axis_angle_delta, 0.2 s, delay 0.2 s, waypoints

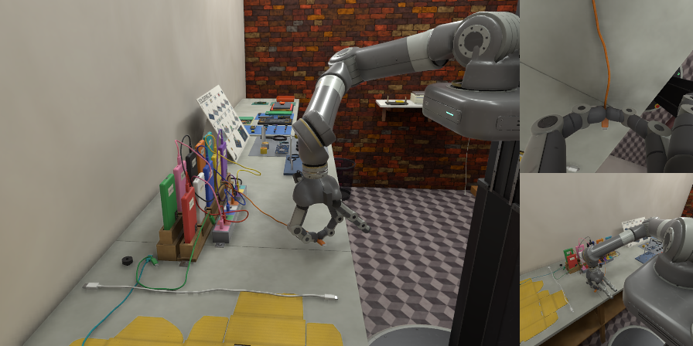R 435 55 830, -7 -2 -100, -93 -35 7, 0, tips 0 -13 157, 30 124 158, 0 8 160, -30 123 159. Base. Camera 583 951 1338, 0 -94 -34, -100 1 -1

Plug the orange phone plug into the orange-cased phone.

position: 0.0 0.0 -0.1; rotation: 0.06 -0.06 1.00 0.5; thumb: 0.0 0.4 -0.2; index: 0.0 0.2 -0.2; middle: 0.0 -0.9 -0.6; ring: 0.0 0.3 -0.3
base: 0.0 0.0 0.1
